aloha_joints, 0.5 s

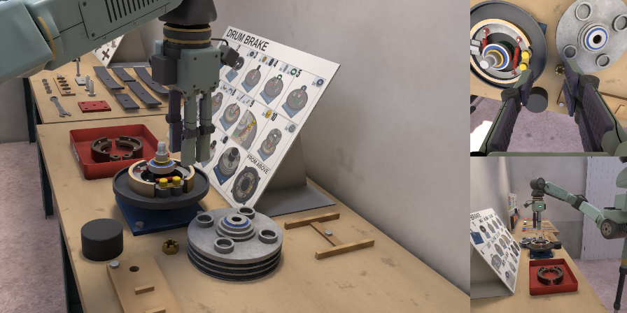R joints 61 107 -67 105 -66 105 15, 663 -28 153, 1 2 -100, 59 -81 -1, 38. Torso joints 567. Base. Camera 672 -670 410, 9 92 -39, 100 -7 7
[1.058, 1.873, -1.175, 1.834, -1.155, 1.829, 0.267, 0.32, 0.567, 0.000, 0.000, 0.000]

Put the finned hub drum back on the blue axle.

[1.007, 1.804, -1.308, 1.621, -1.248, 1.776, -0.987, 0.50, 0.566, 0.000, 0.000, 0.000]
